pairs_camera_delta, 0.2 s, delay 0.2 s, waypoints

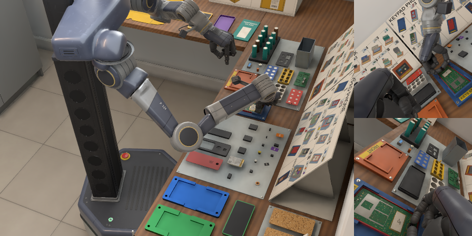R 301 -35 1776, -6 68 73, 45 -64 63, 0, tips 17 35 106, 19 55 108, 7 43 68, -10 41 61, -21 40 55. L 186 -212 1819, 32 78 54, -79 -9 60, 0, tips 21 -44 81, 18 -48 124, 6 -44 74, -10 -40 66, -22 -38 59. Base. Camera 1992, -6 -72 -69

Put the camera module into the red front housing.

R: position x=+0 y=+0 z=+0 grip=+6 thumb thumb_x=+0 thumb_y=-4 thumb_z=+1 index index_x=-1 index_y=+5 index_z=+0 middle middle_x=+0 middle_y=+0 middle_z=+1 ring ring_x=+0 ring_y=+0 ring_z=+0 little little_x=+0 little_y=+0 little_z=+1 | L: position x=+0 y=+1 z=+0 thumb thumb_x=+0 thumb_y=+0 thumb_z=+0 index index_x=-1 index_y=+0 index_z=+0 middle middle_x=+0 middle_y=+0 middle_z=+1 ring ring_x=+0 ring_y=+0 ring_z=+1 little little_x=+0 little_y=+0 little_z=+0 | base forward=+0 left=+0 turn_left=+0.0
